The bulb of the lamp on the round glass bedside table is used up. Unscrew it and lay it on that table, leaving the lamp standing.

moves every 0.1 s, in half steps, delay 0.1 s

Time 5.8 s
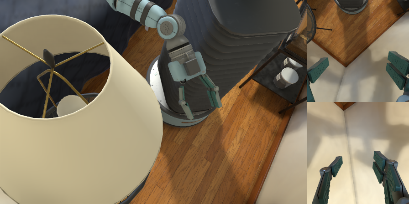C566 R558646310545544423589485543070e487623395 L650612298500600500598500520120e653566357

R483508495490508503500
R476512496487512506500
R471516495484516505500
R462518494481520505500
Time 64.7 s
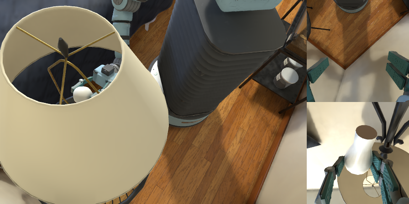C566 R474679330450457424585494447058e502664418 L650632298500600500598500520120e653586357

L500502500
hold
R498504501502500499500
R492516503506504495500
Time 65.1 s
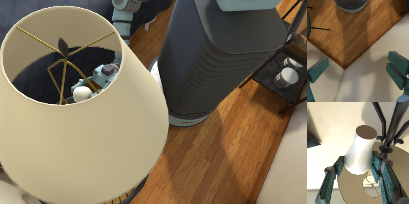C566 R474679330450457424585494447058e503663418 L650632298500600500598500520120e653586357

R487530506513508490500
R482546509518510483500
R477556510522512480500
R476560512525514477500
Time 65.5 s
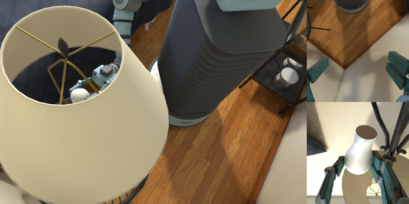C566 R470686331443470424581492442058e503664419 L650632298500600500598500520120e653586357

R476560514525514477500
R478560515525514477500
R480560516525514477500
R480562516525514477500
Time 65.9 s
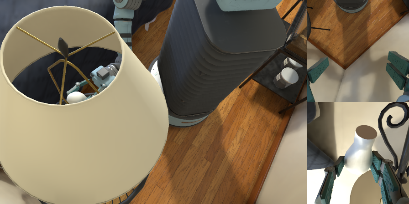C566 R465700334432494427573491432058e503663421 L650632298500600500598500520120e653586357

R481560515525514477500
R482562517525514477500
R484564518526514474500
R485564517526514474500
